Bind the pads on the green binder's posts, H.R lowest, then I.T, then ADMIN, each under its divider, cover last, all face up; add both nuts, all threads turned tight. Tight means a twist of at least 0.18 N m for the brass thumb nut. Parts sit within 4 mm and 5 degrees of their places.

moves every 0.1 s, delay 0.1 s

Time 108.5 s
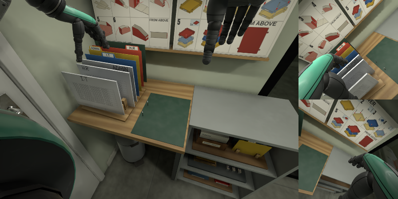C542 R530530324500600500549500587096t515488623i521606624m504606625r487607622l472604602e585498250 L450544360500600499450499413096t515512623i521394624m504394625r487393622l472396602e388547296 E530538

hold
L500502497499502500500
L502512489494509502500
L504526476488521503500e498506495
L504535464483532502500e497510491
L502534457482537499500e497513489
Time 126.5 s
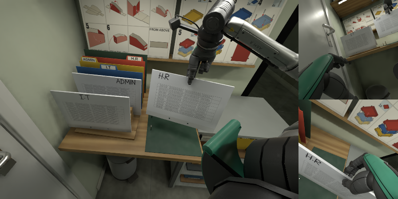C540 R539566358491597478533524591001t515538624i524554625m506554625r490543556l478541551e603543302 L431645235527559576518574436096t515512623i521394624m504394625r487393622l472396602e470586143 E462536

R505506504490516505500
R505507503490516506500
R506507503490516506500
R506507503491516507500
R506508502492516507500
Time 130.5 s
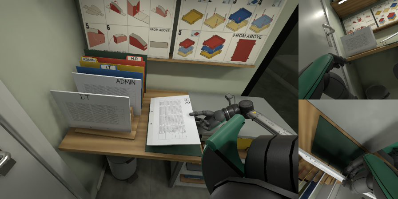C540 R553615358401490507490599501001t515537624i524553625m506554625r490543556l478541551e605572271 L430645236527559576518574436096t515512623i521394624m504394625r487393622l472396602e470586143 E462536

R500505500
R500504500
hold
hold
hold
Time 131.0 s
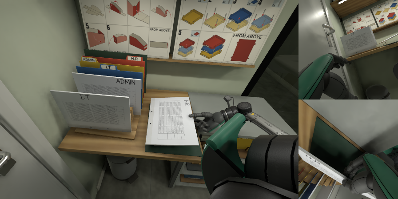C540 R553617358401489508489599500001t515538624i524553625m506554625r490543556l478541551e605572272 L430645235527559576518574436096t515512623i521394624m504394625r487393622l472396602e470586143 E462536

R501501500
R502502500500499500500
R502501500500498500500
hold
R500499500
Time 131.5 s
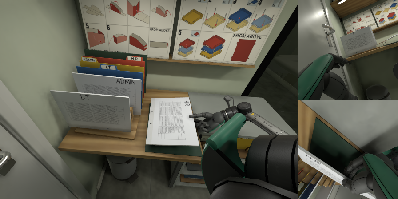C540 R553618358401490506490599500001t515538624i524553625m506554625r490543556l478541551e605572273 L431645236527559576518574436096t515512623i521394624m504394625r487393622l472396602e470586143 E462536

hold
R500500500
R500502500
R500503500501498501500
R500502500
R500500500500499500500
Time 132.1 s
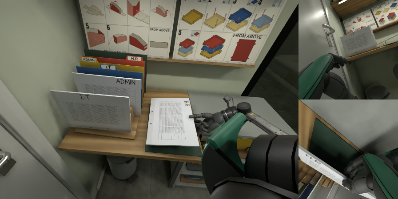C540 R553619358401489505489599500001t515538624i524554625m506554625r490543556l478541551e605573274 L431645236527559576518574436096t515512623i521394624m504394625r487393622l472396602e470586143 E462536

Rt503525489i497491497
hold
hold
hold
R500500500500499501500
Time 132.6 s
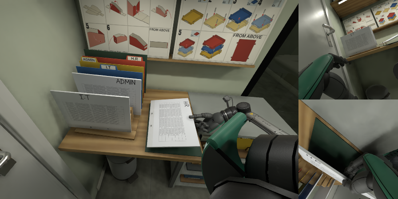C540 R553619358401490504490599500001t515538624i523554625m506554626r490543556l478541551e605572274 L431645236527559576518574436096t515512623i521394624m504394625r487393622l472396602e470586143 E462536

hold
R500499500
hold
hold
R499499499
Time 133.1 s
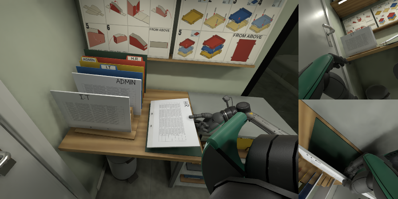C540 R553619358401490503490599500002t515538624i523554625m506555626r490543556l478541551e605572275 L431645236527559576518574436096t515512623i521394624m504394625r487393622l472396602e470586143 E462536

R499499499501501501500
hold
hold
R499499500
hold
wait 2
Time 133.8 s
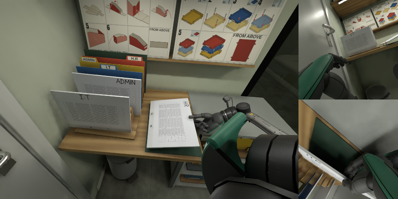C540 R553619358401489504490599501002t515538624i523554625m506555626r490543556l478541551e604573274 L430645236527559576518574436096t515512623i521394624m504394625r487393622l472396602e470586143 E462536

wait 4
R499499500
R499499500501501501500
hold
hold
hold
R500500499499500493500e503495499
R500502499499500485500
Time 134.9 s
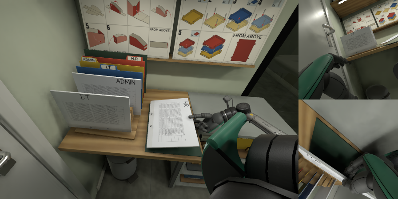C540 R553619358401490505490599502002t515538624i523554625m506555626r490543556l478541551e605572273 L430645236527559576518574436096t515512623i521394624m504394625r487393622l472396602e470586143 E462536

R500502500499500481500t502525489i499491496m499492496
R500503500499500481500
R500504500499500481500
R500505500498500481500e507480505
R500506500498500480500e505482508
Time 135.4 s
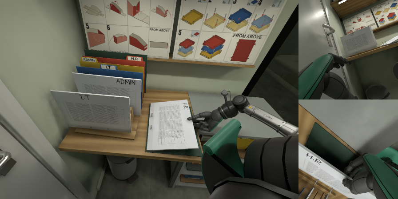C540 R553622358403523505523597500001t515540624i524555626m506555626r490543556l478541551e609562275 L430645236527559576518574436096t515512623i521394624m504394625r487393622l472396602e470586143 E462536

R499506500499501480500t502522490i497488495m500490495
R499507500499501480500
R499507500499500481500t501515494i498490497m500491496
R499505500499500486500t500505499i499496499m499497499
R499503500499500491500t500499500i500500499m499500499
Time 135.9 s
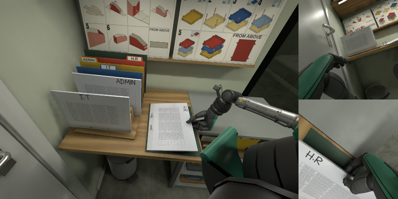C540 R553627358415552504552585498000t515542623i525557626m507557627r490543556l478541551e611554280 L430645236527559576518574436096t515512623i521394624m504394625r487393622l472396602e470586144 E462536

Rt500498500i499500499m499500499
Rt500497500i500500499m499501499
R499499499t500497500i500501500m500502500
R499498499t500495500i500503499m500505499r500499501l500499501
R502498499t500495501i499503500r500500503l501498503
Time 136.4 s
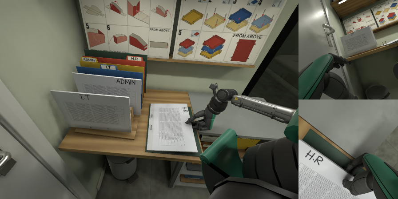C540 R553627358419559504558581497007t515537623i525560626m506559626r490543556l478541551e611552283 L431645236527559576518574436096t515512623i521394624m504394625r487393622l472396602e470586143 E462536

R507499500r500499504l501498505
R511500499i499500500r500497504
R514500499t500499500m500502499r500498504e501504492
R514498499500499499500i500499500r500498504l500500502
R511494500500498498500i500499500m501501500r500500502
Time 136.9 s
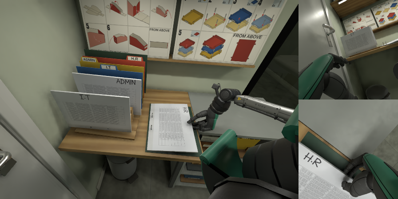C540 R557627358419559504559581497014t515533624i524562626m506562624r490540562l479539556e611553280 L430645236527559576518574436096t515512623i521394624m504394625r487393622l472396602e470586144 E462536

R503482503501494494500r500500502l500500502
R496469506501489490500m500498501r500500502
R488461509501486488500r500500502l501500502e497489519
R484459510501485487500e494492524
R480457513502485487500
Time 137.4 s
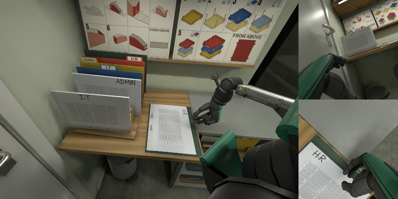C540 R557615360429570492569572508014t515533624i524561626m506561625r490540566l479539559e610549286 L431645236527559576518574436096t515512623i521394624m504394625r487393622l472396602e470586144 E462536

R476457515502486487500
R471458517503486488500
R467458519504485488500
R465458520504485488500
R463460520505486488500
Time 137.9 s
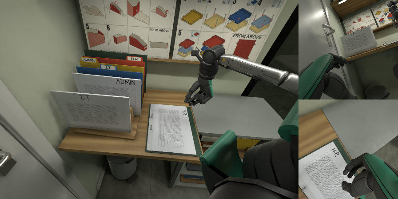C540 R544594368450584481578554531014t515533624i524561626m506561625r490540566l479539559e601540305 L430645236527559576518574436096t515512623i521394624m504394625r487393622l472396602e470586144 E462536

R461462520506486489500
R459463520506486490500
R458465520507486490500
R456467519507486490500e460478528
R455468519508486490500e459477525
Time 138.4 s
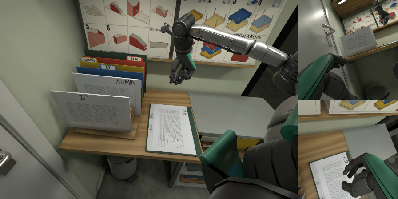C540 R524575378472594480576534555014t515533624i524561626m506561625r490540566l479539559e583530323 L430645236527559576518574436096t515512623i521394624m504394625r487393622l472396602e470586143 E462536

R454469519509486491500e458478521
R454472518510486491500e456479518
R454476517510486492500e459481513
R454478516510486492500
R455481515511486492500
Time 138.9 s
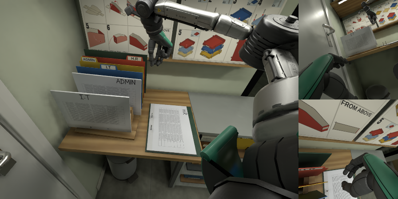C540 R501561388492599491563512576014t515533624i524561626m506561625r490540566l479539559e561519332 L431645236527559576518574436096t515512623i521394624m504394625r487393622l472396602e470586143 E462536

R456483514511486493500
R457487512511485494500
R460490511512485495500
R462493509513486495500
R465497508513486496500
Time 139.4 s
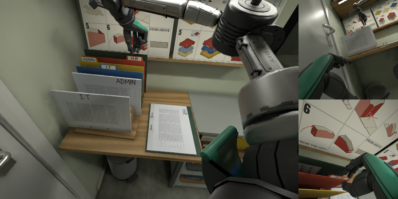C540 R480553396505599510542489590014t515533624i524561626m506561625r490540566l479539559e545515333 L431645236527559576518574436096t515512623i521394624m504394625r487393622l472396602e470586143 E462536

R468500507513486496500
R472503506513486497500
R475507504512486497500
R476516504510488498500
R477523503507491499500
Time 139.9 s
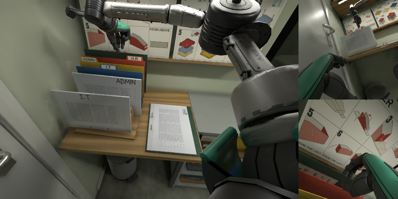C540 R466554399507595530519469593014t515533624i524561626m506561625r490540566l479539559e540515333 L431645236527559576518574436096t515512623i521394624m504394625r487393622l472396602e470586143 E462536

R485518502504496500500
hold
R500500500
hold
hold
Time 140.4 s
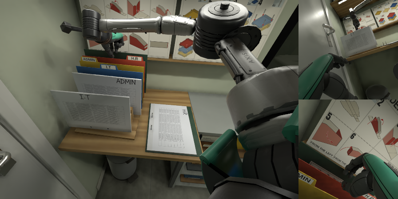C540 R459561400505593537512463592014t515533624i524561626m506561625r490540566l479539559e537518334 L431645235527559576518574436096t515512623i521394624m504394625r487393622l472396602e470586143 E462536

hold
R499508501
R499515502500499500500
R499518501
R500515500
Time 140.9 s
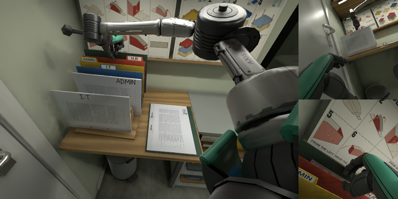C540 R459564401504593537511463592014t515533624i524561626m506561625r490540566l479539559e536520334 L431645236527559576518574436096t515512623i521394624m504394625r487393622l472396602e470586143 E462536

R500514500
R500511500
R500507500
hold
hold
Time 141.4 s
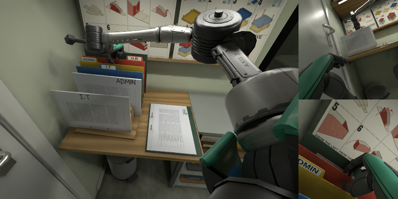C540 R459570401504593537511463592013t515533624i524561626m506560625r490540566l479539559e536522335 L431645236527559576518574436096t515512623i521394624m504394625r487393622l472396602e470586143 E462536

Rt500502500i500497500m500497500
Rt500504500i500494500m500495500
Ri500494500m500495500
R500500500t500504500i500494500m500495500
Rt500499500i500494500m500495500
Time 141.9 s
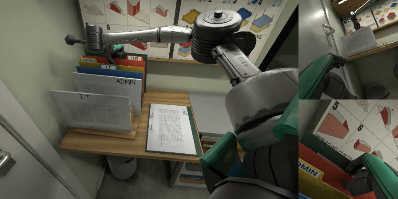C540 R459570401504593537511463592005t515535624i524556626m506555625r490540566l479539559e536522335 L431645235527559576518574436096t515512623i521394624m504394625r487393622l472396602e470586143 E462536

Rt500502499i500498499m500499499
Rt501509497i499496498m500498498r500501498l500500499
Rt502518494i498494496m499495496r500500497l500500497
R500498500t502521492i498492496m499492496r500500497
R500493501499500500500r500500497l501501497
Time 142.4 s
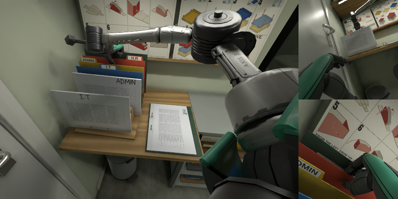C540 R459570400504593537511463592000t515538624i523551625m506552624r490540564l479539558e536522335 L431645236527559576518574436096t515512623i521394624m504394625r487393622l472396602e470586143 E462536

R500487501497500500500i498491496m500492496r500500497
R500484502493500501500r500500497l501501498
R500483502488500502500t502519492m500491495r500500497l500500498
R500485502484500502500l500500498
R500485502483500502500r500501497l500500498
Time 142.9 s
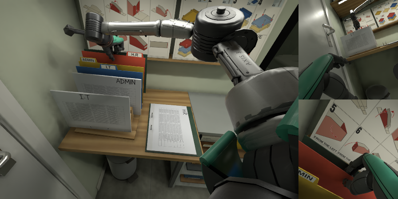C540 R459564401503597525512475596000t515539623i524551624m507551624r490540559l479540554e535519334 L431645236527559576518574436096t515512623i521394624m504394625r487393622l472396602e470586143 E462536

R500485502484500502500
R500485502486500502500
R500481501490499502500t502519492m498492496r500501499l500501499
R501478500494499501500
R500484499
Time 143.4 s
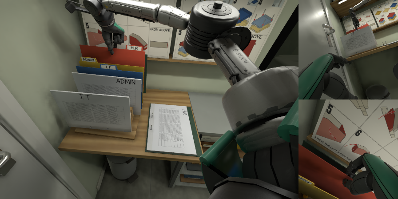C540 R459556401500600501512499599000t515539623i524551624m507551624r490541557l479541552e531517333 L431645235527559576518574436096t515512623i521394624m504394625r487393622l472396602e470586143 E462536

Ri497492497r499501499l500501499
R500499500
hold
hold
hold
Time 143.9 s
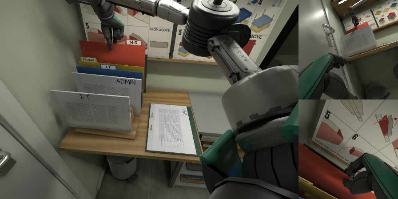C540 R459553401500600500512500599000t515539623i523551625m506551623r490542556l478542551e530516333 L431645235527559576518574436096t515512623i521394624m504394625r487393622l472396602e470586143 E462536

hold
R501500500
hold
hold
hold
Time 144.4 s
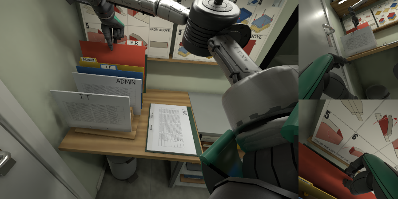C540 R459554401500600500512500599000t515539623i523551625m506551623r490542556l478542551e530516333 L431645236527559576518574436096t515512623i521394624m504394625r487393622l472396602e470586143 E462536

R522499497
R545499494
R559499493
R560499493
R558499493e555503492
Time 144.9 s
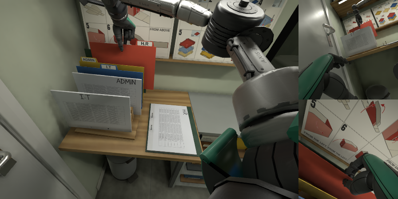C540 R476554399500600501512499599000t515539623i523551625m506551624r490542556l478542551e552517333 L430645235527559576518574436096t515512623i521394624m504394625r487393622l472396602e470586143 E462536

R556500492
R555500492
R556500492
R557499493
R557500493
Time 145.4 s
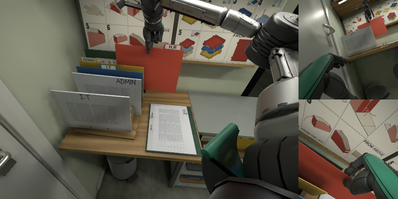C540 R505554395500600500512500599000t515539623i523551625m506551624r490542556l478542551e577523326 L431645236527559576518574436096t515512623i521394624m504394625r487393622l472396602e470586143 E462536

R556500493
R555500493
R552501495498502500500
R547503498496503500500
R537506504493506501500
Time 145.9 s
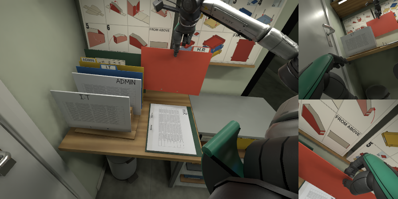C540 R533554392499600499513501599000t515539623i523551625m506551624r490542556l478542551e593533315 L430645236527559576518574436096t515512623i521394624m504394625r487393622l472396602e470586143 E462536

R527509510490508502500
R518512513488511503500
R512513512486512503500
R509513509486513504500
R509513506487513504500
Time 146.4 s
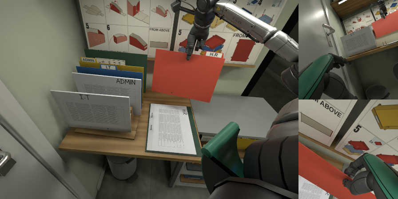C540 R544559396494598482527519594000t515539623i523551625m506550624r490542556l478542551e592532316 L431645236527559576518574436096t515512623i521394624m504394625r487393622l472396602e470586143 E462536

R509513503487513505500
R508514501487513505500
R507515500488513506500
R507515498489513507500
R507515496489513508500
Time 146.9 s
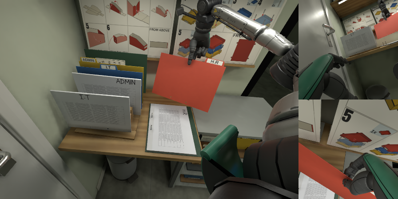C540 R548567396477590462546544577000t515539623i523551625m506550623r490542556l478542551e586530321 L431645236527559576518574436096t515512623i521394624m504394625r487393622l472396602e470586143 E462536

R507515494489513508500
R507516493489513509500t501520492m499494497r500501500
R507517491489513509500
R506517490490513510500
R505517488490513510500
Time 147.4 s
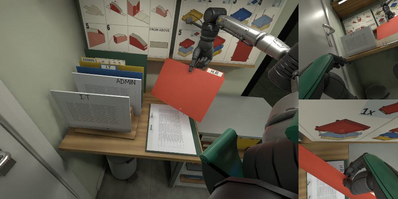C540 R551575392454576454553565554000t515539624i523551625m506551624r490543556l478542551e588533320 L431645236527559576518574436096t515512623i521394624m504394625r487393622l472396602e470586143 E462536

R506517487491514511500
R505518485491514511500
R505519484492513512500
R504519483492513512500
R504519482493513512500
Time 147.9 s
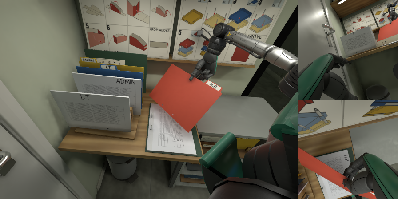C540 R552583386432560457550580533000t514539624i522551625m506551624r490543556l478542551e593536315 L430645236527559576518574436096t515512623i521394624m504394625r487393622l472396602e470586143 E462536

R504519481494513513500
R504520480495513513500e518512475
R503520479495513513500e517514475
R502520479496513514500e517515472
R502520478496513514500
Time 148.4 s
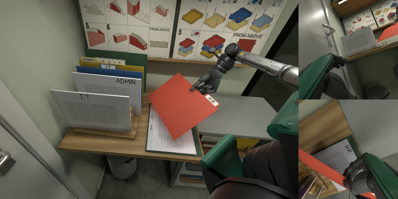C540 R553592377413538471536592514000t514539624i522551624m506551624r490543556l478542551e603541303 L431645235527559576518574436096t515512623i521394624m504394625r487393622l472396602e470585143 E462536

R502521477497513514500
R502520477498513514500
R502521477498513514500
R501521476499513514500
R501521476499513514500e506521463
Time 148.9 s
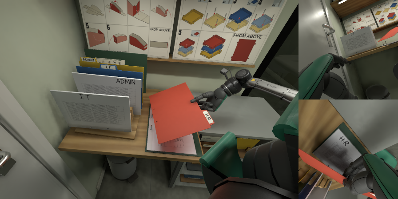C540 R553602366401514491514599503000t514539624i522551624m506551624r490543556l478542551e610548287 L431645236527559576518574436096t515512623i521394624m504394625r487393622l472396602e470586143 E462536

R501519477500513513500e504520464
R500512485500508509500e501514478
hold
hold
hold
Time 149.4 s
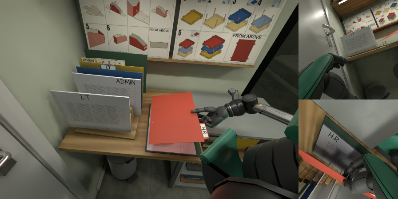C540 R553609358400496508496600502000t514539624i522551624m506551624r490543556l478542551e612555274 L430645236527559576518574436096t515512623i521394624m504394625r487393622l472396602e470586144 E462536

R499506500i499493497
R497512500500501499500
R497514501
R497512501
R498509501
